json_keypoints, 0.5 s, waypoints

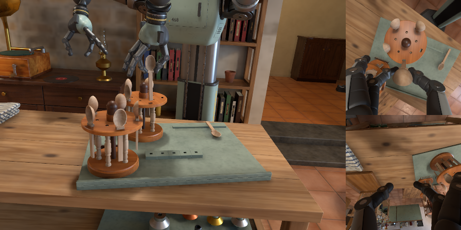R 521 -297 282, 38 20 -90, -41 91 2, 44, tips 0 -32 144, 23 103 129, 0 30 147, -23 103 129. L 596 67 275, -11 -15 -98, -77 63 -1, 17, tips 0 18 144, 23 -78 145, 0 -17 146, -23 -77 145. Base. Camera 1376 484 451, -86 -36 -35, -41 91 6
{"right": {"points": [474.8, -321.2, 389.9, 534.0, -326.4, 280.8, 507.5, -268.2, 282.4], "thumb": [0.0, -31.5, 144.4], "index": [23.0, 102.7, 129.1], "middle": [0.0, 30.2, 146.6], "ring": [-23.0, 102.8, 128.9]}, "left": {"points": [609.5, 85.1, 393.2, 581.5, 78.5, 275.2, 610.4, 54.9, 275.6], "thumb": [0.0, 18.2, 144.3], "index": [23.0, -78.4, 144.7], "middle": [0.0, -16.9, 146.1], "ring": [-23.0, -77.2, 144.8]}, "base": [0.0, 0.0, 0.000]}

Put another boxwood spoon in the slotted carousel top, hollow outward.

{"right": {"points": [474.5, -321.1, 389.6, 533.7, -326.5, 280.6, 507.1, -268.0, 282.2], "thumb": [0.0, -32.0, 144.3], "index": [23.0, 102.8, 129.3], "middle": [0.0, 30.3, 146.5], "ring": [-23.0, 102.7, 129.0]}, "left": {"points": [604.8, 91.4, 356.1, 584.9, 75.5, 238.3, 602.2, 61.3, 239.4], "thumb": [0.0, 11.8, 142.4], "middle": [0.0, -6.9, 142.1], "ring": [-23.0, -77.3, 144.7]}}
